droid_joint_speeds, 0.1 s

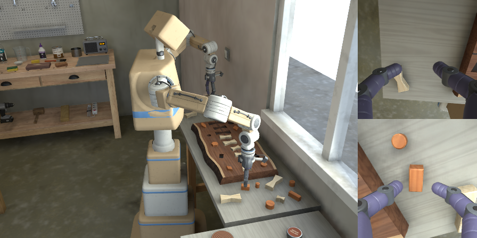R joints 97 43 -128 90 -57 5 -121, 398 -374 50, 0 0 -100, -22 -98 0, 37, tips 0 -27 146, 0 27 147. L joints 119 66 -123 124 -79 6 -105, 299 399 166, 0 0 -100, 34 -94 0, 40, tips 0 29 146, 0 -28 147. Torso joints 599. Base. Camera 125 -1605 996, -2 89 -45, 100 0 -4

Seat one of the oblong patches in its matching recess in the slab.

[0.00, 0.00, 0.00, 0.00, 0.00, 0.00, 0.00, 0.70, 0.000, 0.000, 0.000, 0.000, 0.000, 0.000, 0.00, 0.00, 0.00, 0.00, 0.00, 0.00, 0.00, 0.68, 0.000, 0.000, 0.000, 0.000, 0.000, 0.000, 0.000, 0.000, 0.000, 0.00]
